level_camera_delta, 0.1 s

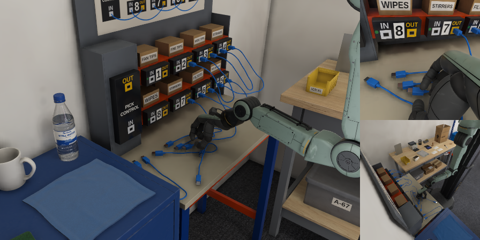R 62 677 1049, -48 87 -14, -27 0 96, 11, tips 22 35 129, 23 78 130, 8 52 90, -13 48 80. Base. Camera 714, 1 48 88, 100 -2 0

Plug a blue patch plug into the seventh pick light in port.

R495507509500493500501t500499500i500501500m500500501r500500500 B500500500
